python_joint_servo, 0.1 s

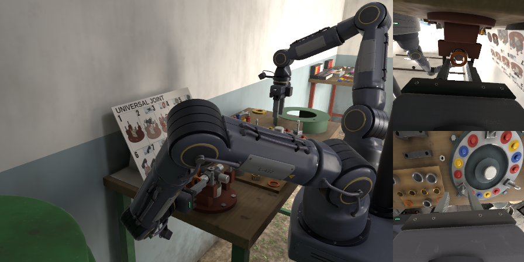R joints 29 10 18 105 -25 64 0, 395 -339 1027, 0 1 -100, 1 -100 -1, 46. L joints 48 53 16 93 41 86 34, 421 212 948, 1 -100 1, 100 1 0, 39. Torso joints 533. Base. Camera -25 840 1375, 54 -77 -34, -82 -58 1
right.servo_j([0.501, 0.175, 0.321, 1.828, -0.439, 1.116, -0.004])
right.gripper.move(0.046)
left.servo_j([0.832, 0.932, 0.278, 1.620, 0.713, 1.494, 0.597])
left.gripper.move(0.039)
torso.move(0.533)
base.move(0.000, 0.000, 0.000)

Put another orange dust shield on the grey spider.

left.servo_j([0.831, 0.930, 0.279, 1.625, 0.714, 1.490, 0.594])
left.gripper.move(0.030)
